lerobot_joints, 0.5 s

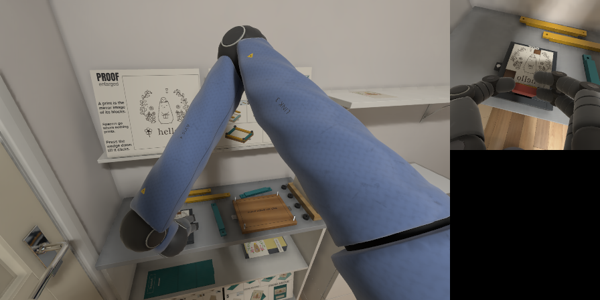R joints 117 -1 -127 135 -74 -41 -49, 636 37 69, 71 6 -70, 10 -99 2, 31, tips 0 -27 158, 15 23 158, -15 28 160. Torso joints 596. Base. Head -16 28. Camera 144 -27 640, 85 -24 -47, -27 -96 0
{"j1.pos": 117.3, "j2.pos": -1.3, "j3.pos": -126.9, "j4.pos": 135.1, "j5.pos": -74.5, "j6.pos": -41.0, "j7.pos": -48.8, "grip.pos": 20, "thumb_x.pos": 0.0, "thumb_y.pos": -27.5, "thumb_z.pos": 158.2, "index_x.pos": 15.2, "index_y.pos": 22.6, "index_z.pos": 158.5, "middle_x.pos": -15.2, "middle_y.pos": 28.5, "middle_z.pos": 160.1, "t1.pos": 596.4, "forward.pos": 0.0, "left.pos": 0.0, "turn_left.pos": 0.0, "pan.pos": -15.5, "tilt.pos": 27.8}

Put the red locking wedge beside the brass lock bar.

{"j1.pos": 116.2, "j2.pos": -0.2, "j3.pos": -127.2, "j4.pos": 135.0, "j5.pos": -73.3, "j6.pos": -42.8, "j7.pos": -50.2, "grip.pos": 10, "thumb_x.pos": 0.0, "thumb_y.pos": -23.6, "thumb_z.pos": 156.8, "index_x.pos": 15.2, "index_y.pos": 23.3, "index_z.pos": 158.5, "middle_x.pos": -15.2, "middle_y.pos": 21.6, "middle_z.pos": 157.9, "t1.pos": 596.4, "forward.pos": 0.0, "left.pos": 0.0, "turn_left.pos": 0.0, "pan.pos": -15.5, "tilt.pos": 27.8}
